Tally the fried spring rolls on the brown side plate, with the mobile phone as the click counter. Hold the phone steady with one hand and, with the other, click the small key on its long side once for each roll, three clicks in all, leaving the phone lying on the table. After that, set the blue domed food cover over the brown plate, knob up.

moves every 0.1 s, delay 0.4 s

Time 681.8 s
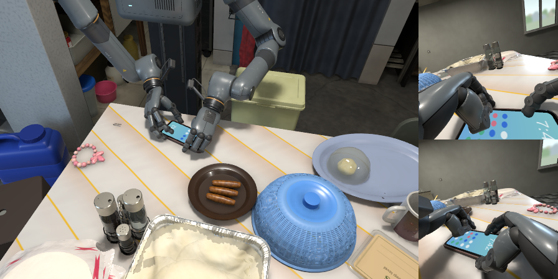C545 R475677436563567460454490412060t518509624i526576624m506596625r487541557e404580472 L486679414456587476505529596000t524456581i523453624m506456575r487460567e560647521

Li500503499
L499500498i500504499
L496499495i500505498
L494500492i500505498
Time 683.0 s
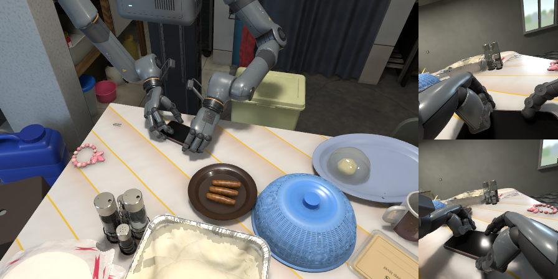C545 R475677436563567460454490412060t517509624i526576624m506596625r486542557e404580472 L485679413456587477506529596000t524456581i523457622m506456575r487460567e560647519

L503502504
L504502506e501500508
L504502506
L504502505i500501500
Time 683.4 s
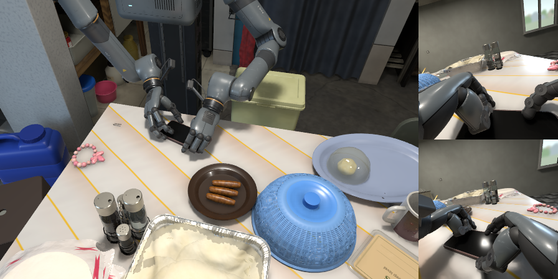C545 R475677436563567460454490412060t517509624i526576624m506596625r486542557e404580472 L485679413456587477506529596000t524457581i523454624m506456575r487460567e560647520

hold
Li500503499
L498501497i500504498
L496500493i500505498
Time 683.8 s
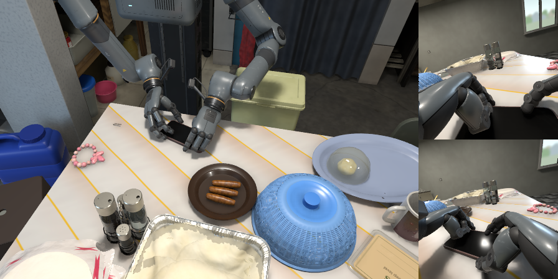C545 R475677436563567460454490412060t517509624i526576624m506596625r486542557e404580472 L486679415456586476505529596000t524457581i524452624m506456575r487460567e560647522

L494501491
L495501492i500502499
L499502498i500502499
L502502504i500501500
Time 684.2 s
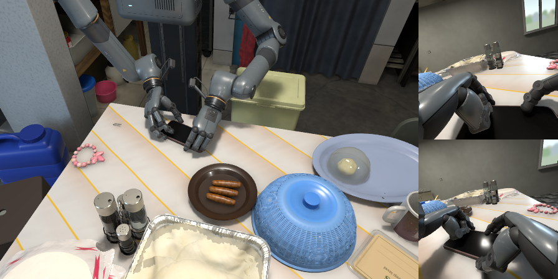C545 R475677436563567460454490412060t517509624i526576624m506596625r486542557e404580472 L487679415456586476505529596000t524456581i524452624m506456575r487460567e561647522

L504502507
L505503507
L504503506i500501500
L504503505
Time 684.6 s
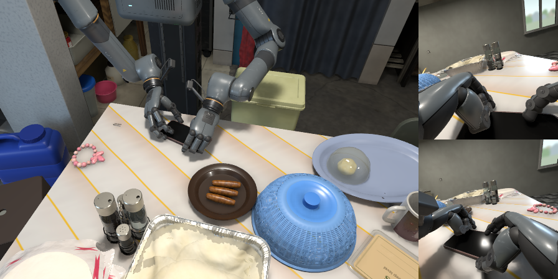C545 R475677436563567460454490412060t517509624i526576624m506596625r486542557e404580472 L485679412456586476505529596000t524456581i523456622m506456575r487460567e559648519

Rt502523497r500501500
Li500502499
L499501498i500503499
R499500499 L496500494i500502499
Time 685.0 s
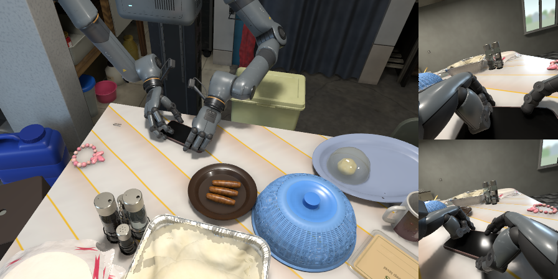C545 R475677436563567460454490412060t517509624i526576624m506596625r486542557e404580472 L486679415456586476505529596000t524456581i524452624m506456575r487460567e561647522

L494500491i500502499
L494500490
L497500494i500501500
Li500499500
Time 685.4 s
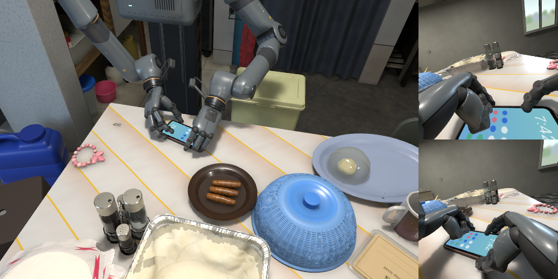C545 R475677436563567460454490412060t517509624i526576624m506596625r486543557e404580472 L487679415456586476505529596000t524457581i523453624m506456575r487460567e561647522

hold
Li500501500
L500501501i500501500
L502502506e499501508
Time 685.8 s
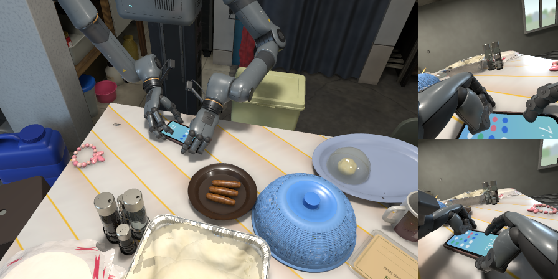C545 R474677436563567460454490412060t518509624i526576624m506596625r486543557e404580472 L485679411456587476505529596000t524457581i523454623m506456575r487460567e559648518

L505503511
L506504512
L506504510
L505504507i500504499
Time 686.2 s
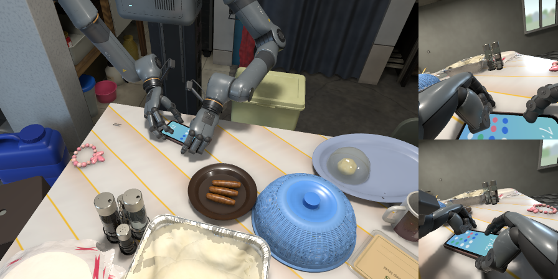C545 R474677436563567460454490412060t518509624i526576624m506596625r486543557e404580472 L485679411456587476505529596000t524456581i523453624m506456575r487460567e560648518

L504504505i500506498
L503504504
L502504502
L499502497
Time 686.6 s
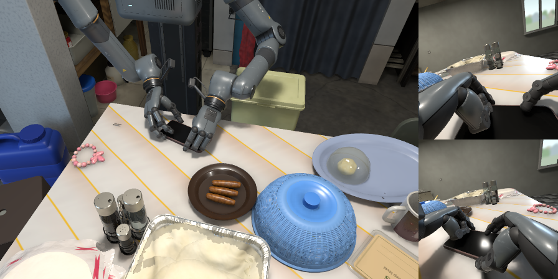C545 R475677436563567460454490412060t518509624i526576624m506596625r486543557e404580472 L487679416456586476505529595000t524456581i524449625m506456575r487460567e561647523

L495501492i499509497
L494502490i499510496
L494502491
L496502494
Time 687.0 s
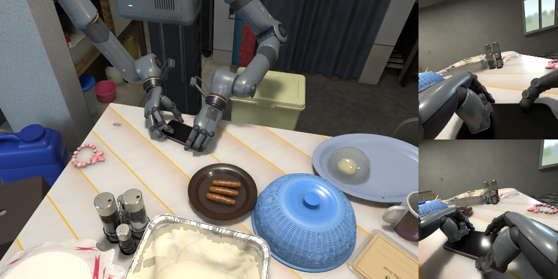C545 R475677437563567460455490411061t517509624i526576624m506595625r486543557e404580472 L488679417455586476505530595000t524456581i524447626m506456575r487460567e562646524

R500500500 Li500504498
Li500502499
Li500501500
Rt501517498m500484499 L499501500
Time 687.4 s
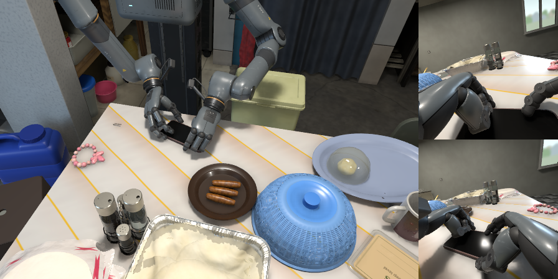C545 R475677436563567460454490412060t517509624i526576624m506596625r486543557e404580472 L486679413456586476505529596000t524456581i523457622m506456575r487460567e560647521

Rt500506500m500494500 L500494500i500499501
Rt500499500i500501500m500501500 L501484498i500498501
Rt500499500i500502500m500501500 L504472495i500498501e504496494
Rt500499500i500503500m500502500 L508466493500499500500e505494492
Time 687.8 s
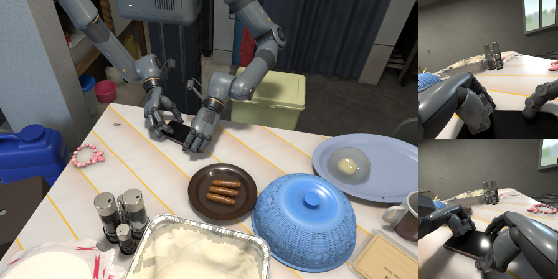C545 R475677436563567460454490412060t518509624i526576624m506596625r486543557e404580472 L485679413456586476505529596000t524457581i523458622m506456575r487460567e560648520

Rt500498500i500503500m500502500 L515466489499494502500e503497495
Rt500493500i501507500m500505500r500499501 L521470485499489503500e498502498
Rt500488500i502518500m500508500r500499505 L525478481499485504500e492508500
Rt499484499i502522500r500499505 L527484479498483505500e488510500
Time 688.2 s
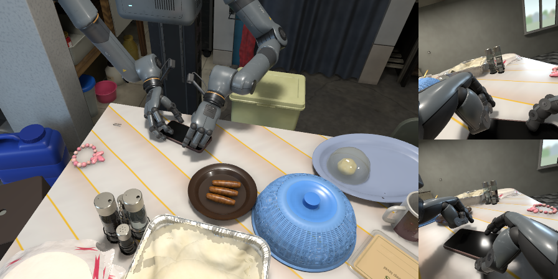C545 R474677436563567460454490412064t518507623i526577624m506598625r486543557e404580472 L486671411456587476505529596000t524457581i523453624m506456575r487460567e561647519

Rr500499505 L528489479498482505500e486512500
Rt499493499r500499505 L529490479498482505500e485512498
Rt500499500i500502500r500499504 L528491479498482504500e484512495
R500499500r500499503 L528491478498482504500e483511492
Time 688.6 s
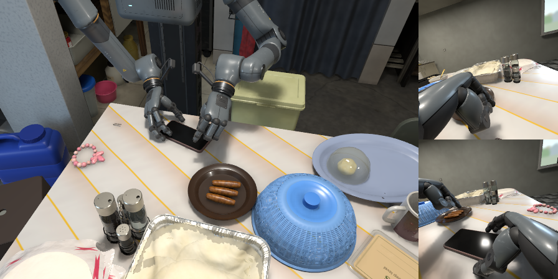C545 R475677436563567460454490412084t518497624i528591625m506605625r487542560e404580472 L496659404456584468487530595000t524457581i523453624m506456575r487460567e560647517

R500494500 L528491478498482504500
R500488500 L526491479498483504500e501497486
R500487500m500499500 L519492484498487504500e536468481
R500488500m500497500 L514494488498490503500e557443478
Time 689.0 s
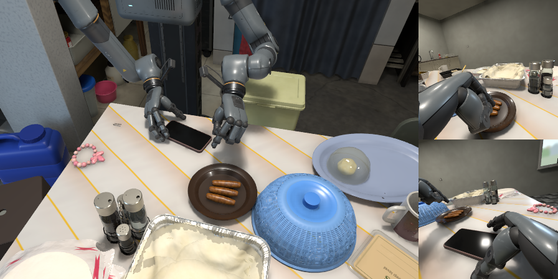C545 R475677436563567460454490412096t517489622i529604624m506607625r487541565e404580472 L508655394461580454460530587000t524457581i523453624m506456575r487460567e554652516

R500489500 L513496490499492502500e552434477
R500489500 L512496491499492502500e534442478
R498485498 L514495490499490503500e521450479
R494477493 L520492484499487504500e512456476
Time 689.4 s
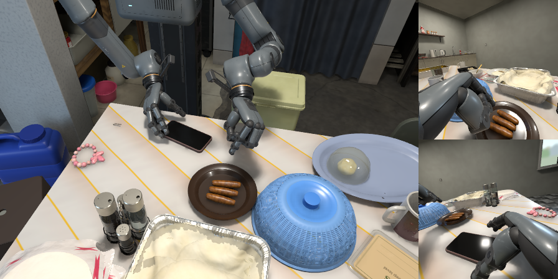C545 R474673436563567460454490412096t517489623i529604624m506606625r487540566e403577472 L518651386467576444441529575000t524457581i523453624m506456575r487460567e557648510

R490472486 L526490480499484504500e505463475
R485475479 L528490478499482505500e499475477
R481480474 L528490478498482505500e495485479
R480484473 L527490478498482505500e492490479
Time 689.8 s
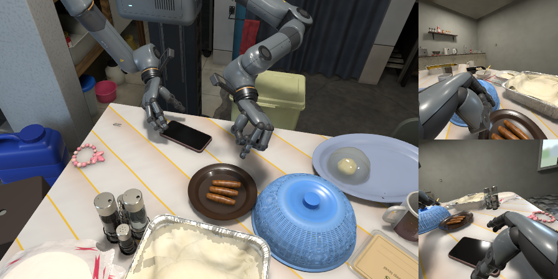C545 R474667436563567460454490412096t517489623i529603624m506604625r487540566e402572473 L525650381473574439430528565000t524457581i523453624m506456575r487460567e573623500

R482487476 L526492478498483505500e490493479
R485488479 L526494478499483505500e489494479
R487490483 L526497479499485504500e488496479
R489491486 L526500479499490502500e490498484
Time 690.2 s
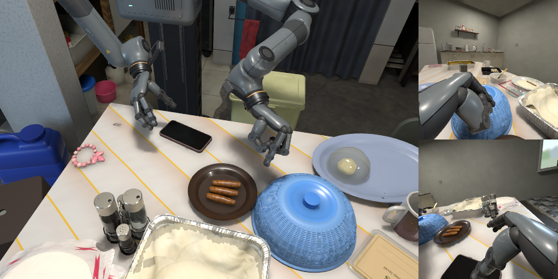C545 R467657426563567460454490412096t517489623i529603624m506604625r487540566e394562477 L538645371485571431413524544000t524457581i523453624m506456575r487460567e573611490

R491493488 L525505481499494501500e492500489
R494495491 L521509484e494500492
R496497494 L517510487e495501494
R498498498 L512509491e496501495
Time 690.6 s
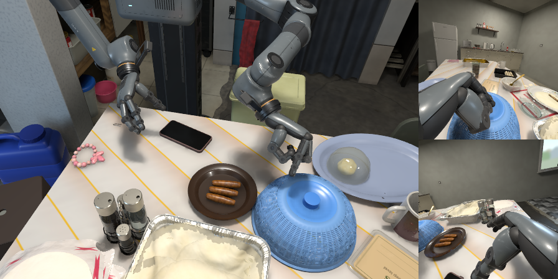C545 R461652417563567460454490412096t517489623i529603624m506604625r487540566e388558479 L549643361496569427404518522000t524457581i523453624m506456575r487460567e569609481

L507506495e498500497
L503503498
hold
hold
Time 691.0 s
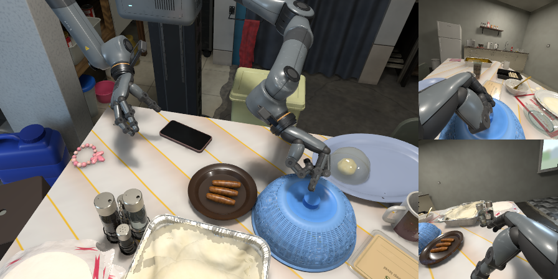C545 R458650414563567460454490412096t517489623i529603624m506604625r487540566e386557480 L558647354499568427403518518000t524457581i523453624m506456575r487460567e566609477

R500500500
Lt500499500i500498500
Lt499499510i501487504m500500508
Lt497512533i503466505m500490529
Lt494539542i504455502m500463545
Lt494552529i504459498m500440538
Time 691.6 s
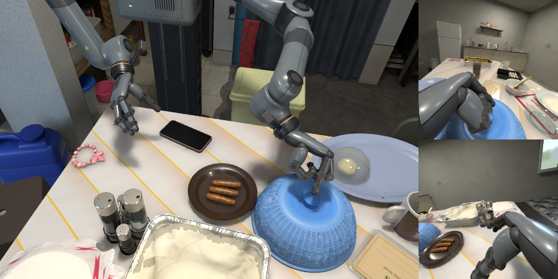C545 R458650414563567460454490412096t517489623i529603624m506604625r487540566e386557481 L559648353499568427403518519000t524457581i523453624m506456575r487460567e565609476

Lt497542510m500456520
Lt499523498i502484496m500475502
Lt500509498m500489499
Lm500492499
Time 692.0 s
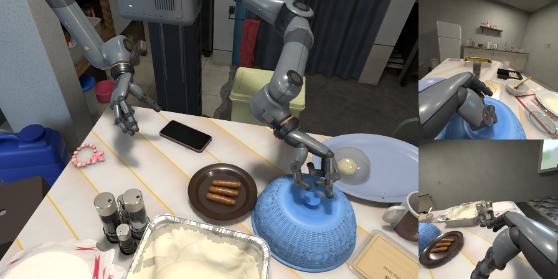C545 R458650414563567460454490412096t517489623i529603624m506604625r487540566e386557481 L559648353499568427403518519037t519479620i527415628m506435616r487460567e565609476

hold
hold
L500502500t500495502i500505501m500505500
L500506500t500489502i499510501m500511500
